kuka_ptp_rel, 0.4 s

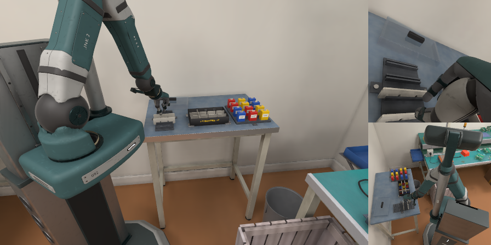R joints -95 25 133 -21 8, 2 474 74, -9 9 -99, 3 100 9, 5, tips 15 32 124, 15 60 125, 7 44 74. Torso joints 616. Base. Camera 539 -218 497, -44 75 -49, 87 50 -3

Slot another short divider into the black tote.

PTP_REL {A1 0.10, A2 -0.05, A3 0.07, A4 -0.05, A5 -0.04}
GRIP(5.0)
SET_base({forward 103.9, left 11.1, turn_left 12.81})
